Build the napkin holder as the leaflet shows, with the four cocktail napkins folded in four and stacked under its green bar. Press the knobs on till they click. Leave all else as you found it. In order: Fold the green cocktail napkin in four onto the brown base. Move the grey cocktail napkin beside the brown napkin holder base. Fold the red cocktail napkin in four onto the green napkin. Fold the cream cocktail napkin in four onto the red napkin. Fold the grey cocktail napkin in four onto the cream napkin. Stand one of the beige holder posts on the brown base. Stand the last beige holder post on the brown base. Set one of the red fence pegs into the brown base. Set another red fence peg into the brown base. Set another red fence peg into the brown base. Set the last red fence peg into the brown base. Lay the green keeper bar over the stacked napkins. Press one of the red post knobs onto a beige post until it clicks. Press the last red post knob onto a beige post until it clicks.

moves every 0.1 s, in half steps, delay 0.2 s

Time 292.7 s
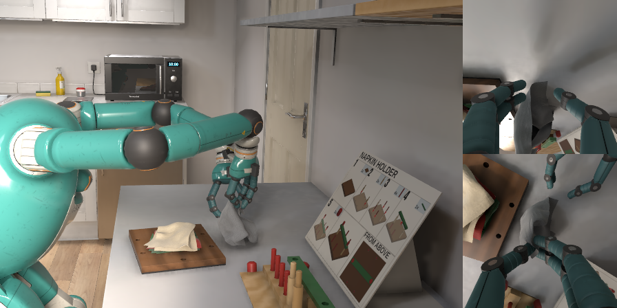C513 R507611588495596527571484569000t500485644i512498645m488498646e454562523 L499630624507591460597504525043t500531646i512470646m488470647e443569699

L496502495493508498500t500495500i500505500m500505500
L494504493490516495500t500495500m500505500
L493506492488518495500i500502500m500502500
L493504490486520496500t500492498i500506499m500506499
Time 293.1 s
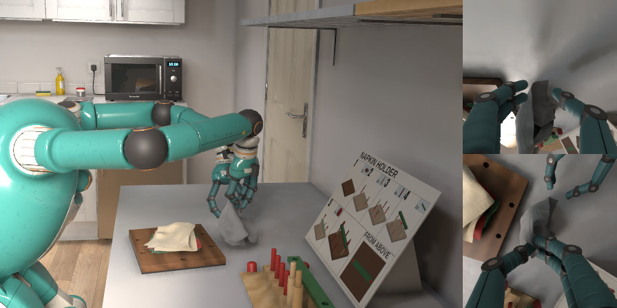C513 R507611588495596527571484569000t500485644i512498645m488498646e454562522 L498631623506590456598503520035t500526645i512475646m488474646e443571701

L493506490486520496500t500497500i500502500m500502500
L493506490486518494500t500501500i500500501m500500501
L496508487i500498501m500498501
L497508484498504499500i500499500m500499500
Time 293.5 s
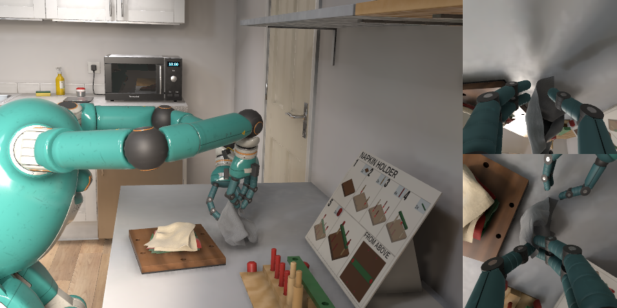C513 R507611588495596527571484569000t500485644i512498645m488498646e454562522 L497632621503584446600500506028t500522645i512477646m488477647e442576703

L499510482
L499510482
L499510482
L499510482
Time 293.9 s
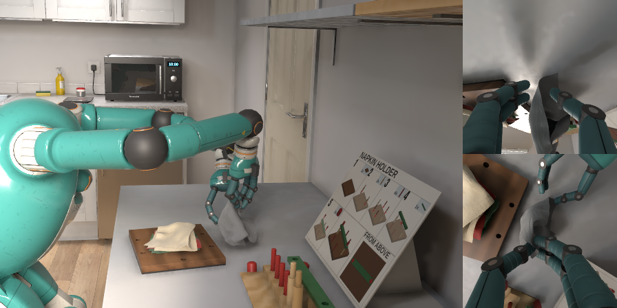C513 R507611588495596527571484569000t500485644i512498645m488498646e454562522 L496634617502584445600500504031t500525645i512476647m488476647e443577701

L499510482
L499508484
hold
hold
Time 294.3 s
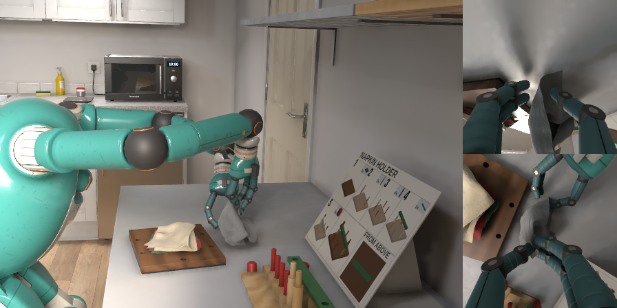C513 R507611588495596527571484569000t500485644i512498645m488498646e454562522 L496636613502584445600500504031t500525645i512476646m488476647e443578698

L500500500
hold
Lt500497500i500504500m500504500
Lt500496500i500505500m500505500
Lt500496500m500505500
Lt500496500i500505500m500505500
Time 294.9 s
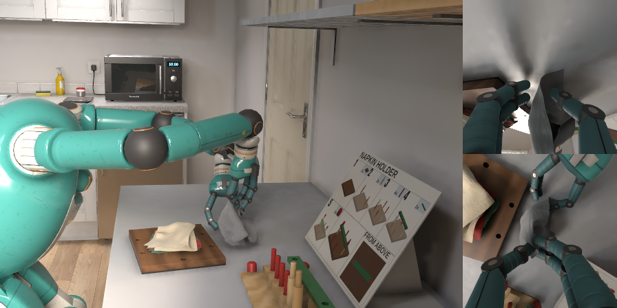C513 R507611588495596527571484569000t500485644i512498645m488498646e454562522 L496636613502584445600500504026t500522645i512479646m488479647e443578697

Lt500496500i500505500m500505500
Lt500496500i500505500m500505500
Lt500496500i500505500m500505500
Lt500496500i500505500m500505500
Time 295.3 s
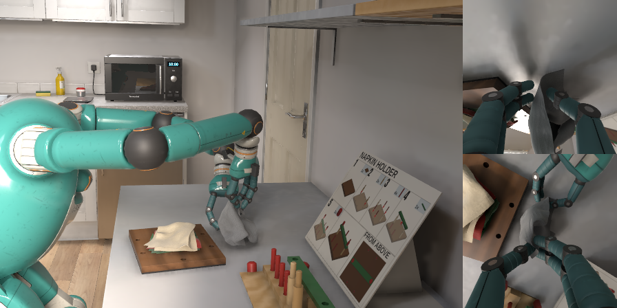C513 R507611588495596527571484569000t500485644i512498645m488498646e454562522 L496636613502584445600500504016t500518645i512484646m488485647e443578697

Lt500496500i500505500m500505500
Lt500496500i500505500m500505500
Lt500496500i500505500m500505500
Lt500496500i500505500m500505500
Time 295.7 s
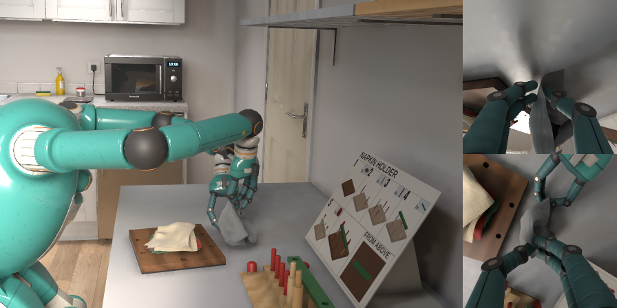C513 R507611588495596527571484569000t500485644i512498645m488498646e454562522 L496636613502584445600500504005t500513645i512490647m488490647e443578697

Lt500496500i500505500m500505500
Lt500496501i500505500m500506500
Lt500495500i500506500m500506500
Lt500496499i500506499
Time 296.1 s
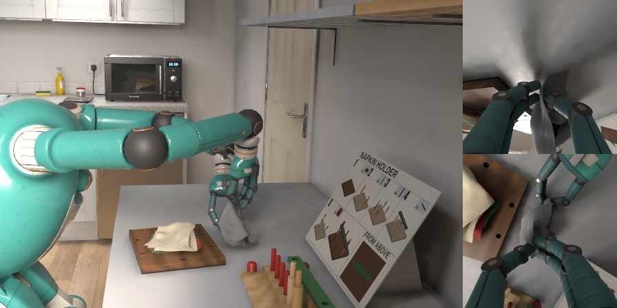C513 R507611588495596527571484569000t500485644i512498645m488498646e454562522 L496636613502584445600500504000t500510646i512494647m488494647e443578697

Lt500491496i500508497m500509496
Lt500484492i500513494m500514493
Lt500479489i500517491m500517491
hold
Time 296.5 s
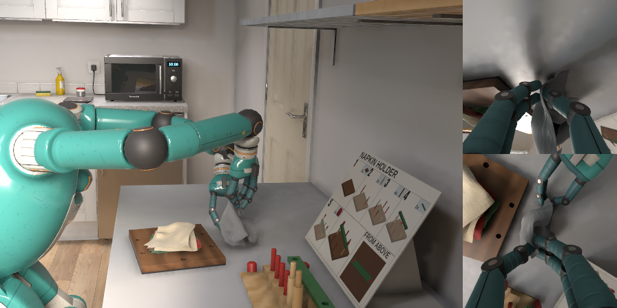C513 R507611588495596527571484569000t500485644i512498645m488498646e454562522 L496635613502584445600500504000t500510647i512495648m488496648e443578697

hold
hold
hold
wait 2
Lt500484492i500513494m500513493
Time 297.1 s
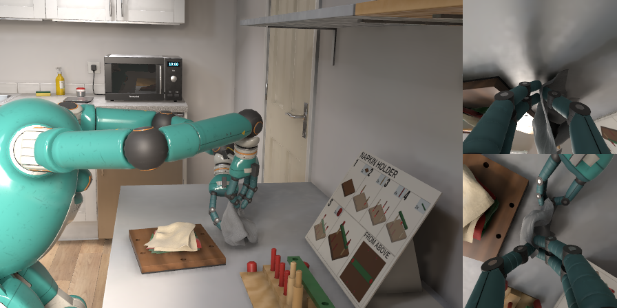C513 R507611588495596527571484569000t500485644i512498645m488498646e454562522 L496636613502584445600500504000t500508646i512495648m488497647e443578697

Lm500514493
Lt500483492
Lt500483491i500514493
hold
Lt500482491m500515493
R501498502500502500500 L500500500
R501496502498504501500 L500490508504498501500m500515492
R501492504499506502500 L500478515506498500500
R501490504501508502500 L501472518508498500500t500487494i500511495m500511495
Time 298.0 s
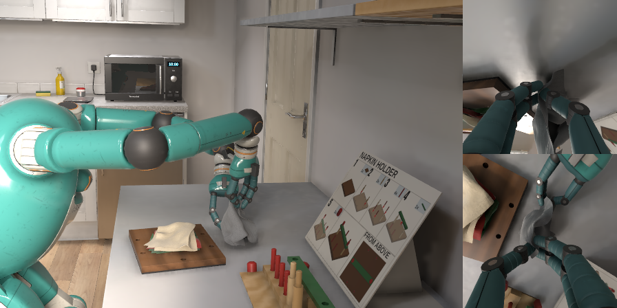C513 R507611588495596527571484568000t500485644i512498645m488498646e454562523 L496636613502584446600500504000t500507646i512497647m488498647e443578697

R500490506501508502500e501490502 L499474519509498502500t500491496i500507497m500508496
R499492504499508502500e501488504 L499474519509498502500
R500492506499508502500 L499474519508498500500
R500494506499508502500 L500476521508498500500
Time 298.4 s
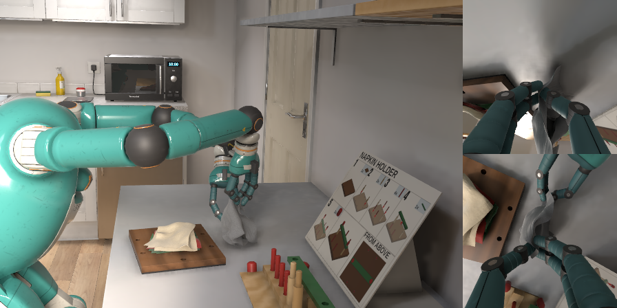C513 R507609589495596527575485564000t500485644i512498645m488498646e454561523 L496630617503587451600500506000t500507646i512497647m488497647e443573698

R500490508501508502500 L500470523509498502500
R498488513499510502500 L498466528511498503500
R495488518497512503500 L499462532513498502500
R494488523497514503500 L498460536515498502500
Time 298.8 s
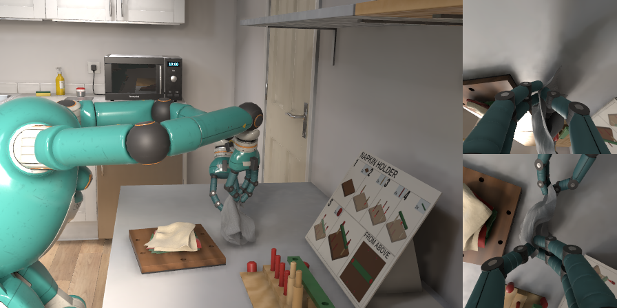C513 R507607591495596527579487560000t500485644i512498645m488498646e455560525 L496624622503590457600500507000t500507646i512496647m488497647e443568700

R495490526496514501500 L497458540515498502500
R495490526494514502500 L497456540515498502500
R495488526495516504500 L497458540515498502500
R495488525497516503500 L497458540515498502500
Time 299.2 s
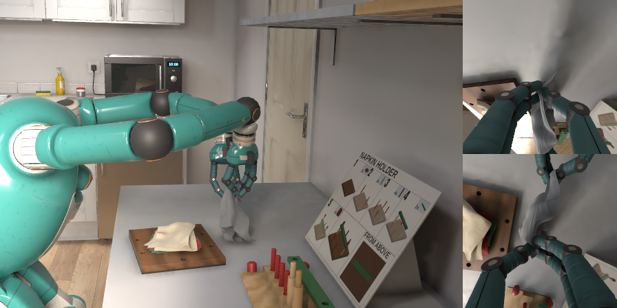C513 R506604597496597524586491551000t500485644i512498645m488498646e457558529 L495614631503595468600500509000t500507646i512496647m488497647e441558702

R493488525497514503500 L497458540515498502500
R494486529497514503500 L497458538515498502500
R493486531497514503500 L495458541515498502500
R491484534496512501500 L493460546513498502500
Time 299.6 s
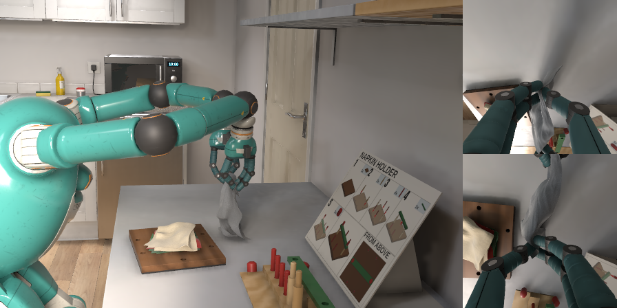C513 R505602602496598522591494542000t500485644i512498645m488498646e458556532 L495606639502597478599500510000t500507646i512496647m488497648e440553703

R489480539496512501500e504480528 L491462547513500502500
R487478541499512502500 L491462547513500500500
R488476543499510502500 L489462547513498502500
R488474545499510502500 L489460547513498502500
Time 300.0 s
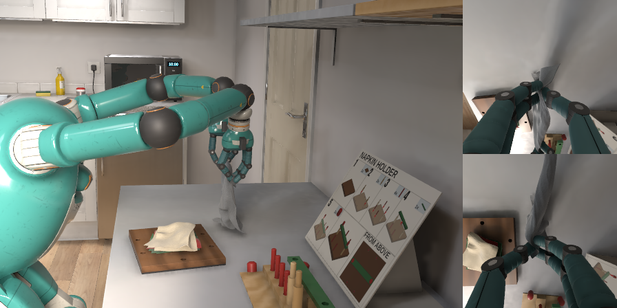C513 R502598610497598519595497532000t500485644i512498645m488498646e460553540 L493597651501599489599500511000t500507646i512496647m488497648e437547705

R486478546498510501500 L489464549513498502500
R486478546498510501500 L489464549513498502500
R486476544499512502500 L487464548513498502500
R485478542499512502500 L486466546515498502500
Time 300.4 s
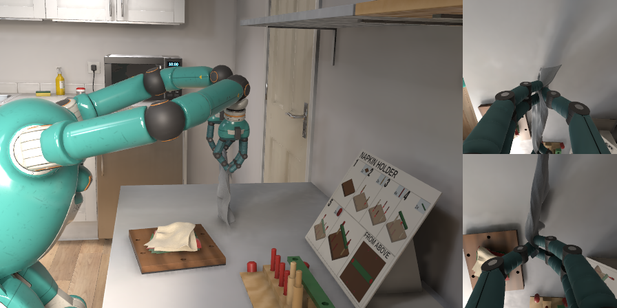C513 R500592620497598518597498525000t500485644i512498645m488498646e461550548 L491589661500600498599500513000t500507646i512496647m488497648e434541708

R485480540498510501500 L486468544513498502500e482474510
R480482537498506501500 L482470539511498501500
R475484535 L479474535506498500500
R472484531e498484521 L477480534507498502500
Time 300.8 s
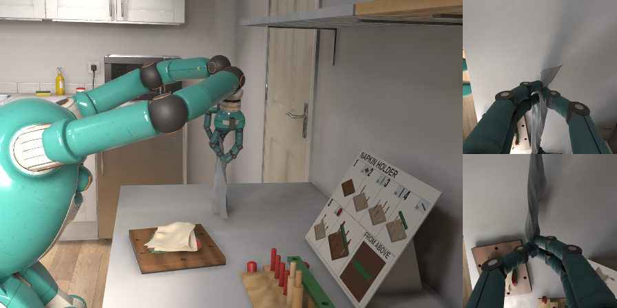C513 R497588628497598517598500518000t500485644i512498645m488498646e462548553 L488583670499600507599500514000t500507646i512496647m488497648e431538710

R471486529498500501500e496482520 L474480531507498502500
R471486527 L473480529506496500500
R469488530 L474482531504496501500
R469486530 L476482530505498503500
